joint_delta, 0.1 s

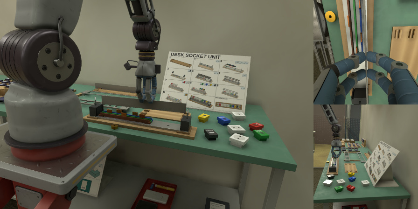R joints 17 17 135 -3 28 -15, 648 -116 103, 0 -3 -100, 100 1 0, 0, tips 18 -6 145, 18 7 146, -18 7 145, -18 -6 145. Torso joints 392. Base. Camera -65 -368 322, 91 27 -30, 30 -95 4

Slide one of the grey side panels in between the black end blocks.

R499505503499491502500t500515492i500477486m500477486r500523486
